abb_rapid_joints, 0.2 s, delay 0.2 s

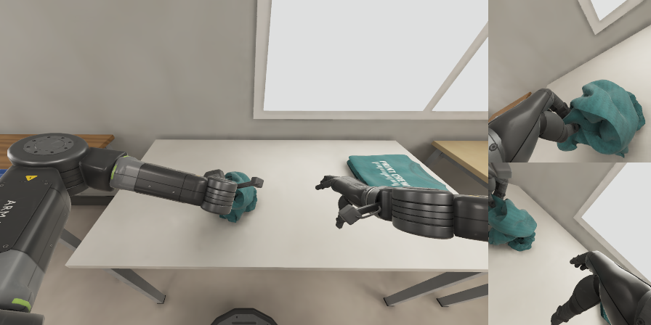R joints -32 110 22 144 39 -49 81, 374 -246 1019, 18 4 -98, 97 17 18, 96, tips 15 -12 123, 21 106 124, 4 106 125, -13 107 122, -28 104 102. L joints 94 25 -108 119 38 -95 117, 463 83 966, 22 6 -97, -92 -31 -23, 4, tips 16 -34 125, 22 -53 127, 4 -52 126, -13 -47 122, -28 -49 109. Torso joints 330. Base. Head 0 40. Camera 85 -2 1430, 75 0 -66, 0 -100 0
T_ROB_R: MoveAbsJ [-32.0,109.9,21.9,144.0,38.8,-49.1,81.4], vmax, fine, tool0;
T_ROB_R: g_MoveTo 96.0;
T_ROB_R: Set_thumb [15.0,-12.1,123.1];
T_ROB_R: Set_index [21.1,105.7,124.2];
T_ROB_R: Set_middle [4.0,106.3,125.3];
T_ROB_R: Set_ring [-12.5,106.7,121.6];
T_ROB_R: Set_little [-28.2,104.4,102.2];
T_ROB_L: MoveAbsJ [93.8,25.2,-108.3,118.9,38.1,-95.3,117.4], vmax, fine, tool0;
T_ROB_L: g_MoveTo 4.0;
T_ROB_L: Set_thumb [15.7,-33.6,125.4];
T_ROB_L: Set_index [21.9,-53.4,126.5];
T_ROB_L: Set_middle [3.7,-51.8,126.4];
T_ROB_L: Set_ring [-12.7,-47.0,121.9];
T_ROB_L: Set_little [-27.6,-49.0,109.0];
Set_torso [329.8];
Set_base [0.0,0.0,0.0];
Set_head [0.0,40.0];

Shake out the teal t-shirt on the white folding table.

T_ROB_R: MoveAbsJ [-32.7,109.9,22.0,143.9,38.0,-49.0,81.7], vmax, fine, tool0;
T_ROB_L: MoveAbsJ [101.6,31.5,-108.9,123.5,31.6,-88.3,108.0], vmax, fine, tool0;
T_ROB_L: g_MoveTo 0.0;
T_ROB_L: Set_thumb [19.1,-72.5,106.8];
T_ROB_L: Set_index [18.5,-30.2,116.3];
T_ROB_L: Set_middle [4.9,-39.7,119.6];
T_ROB_L: Set_ring [-12.6,-47.4,121.8];
T_ROB_L: Set_little [-27.0,-49.0,108.7];
Set_torso [332.0];
Set_base [0.1,-0.1,0.0];
Set_head [-0.1,40.0];
